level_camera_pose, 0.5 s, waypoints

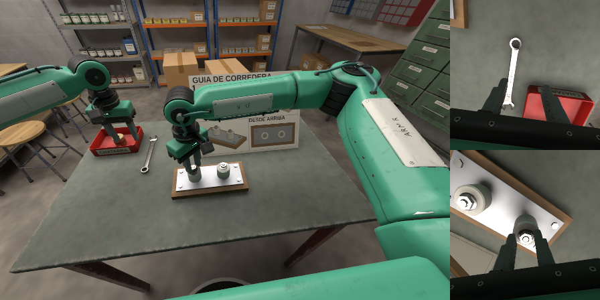R -99 403 337, 0 100 0, -63 -1 -78, 27. L -329 361 425, 0 100 1, -99 0 -13, 52. Base. Camera 491, 0 70 71, 100 0 0
R475601334500600500437499422027 L418590356500600501401500487052 B500500500

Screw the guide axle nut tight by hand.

R475601334500600500439500420000 L418590356501600501401501488052
